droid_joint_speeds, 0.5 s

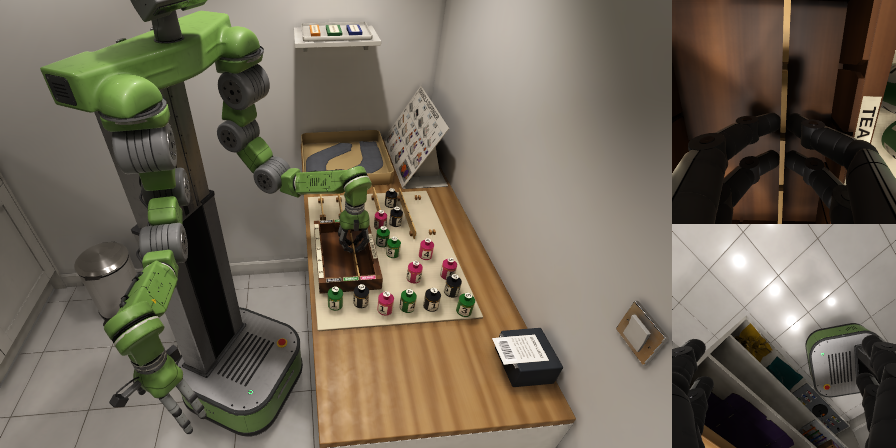R joints 55 -22 83 49 125 142 -100, 312 -525 133, 0 0 -100, -98 17 0, 126, tips 18 -74 147, 18 74 147, -18 74 147, -18 -74 147. L joints -4 -17 48 79 126 141 -21, 449 170 50, 0 0 -100, 87 50 0, 3, tips 18 8 146, 18 -10 146, -18 -11 146, -18 8 146. Torso joints 795. Base. Camera 816 -801 992, -31 71 -63, 91 41 0

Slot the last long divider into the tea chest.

[0.00, 0.00, 0.00, 0.00, 0.00, 0.00, 0.00, 0.00, 0.000, 0.000, 0.000, 0.000, 0.000, 0.000, 0.000, 0.000, 0.000, 0.000, 0.000, 0.000, 0.03, -0.06, 0.22, -0.06, -0.16, 0.21, -0.19, 0.80, 0.000, 0.023, 0.000, 0.000, -0.020, 0.002, 0.000, -0.020, 0.002, 0.000, 0.023, 0.001, 0.000, 0.000, 0.000, 0.000]
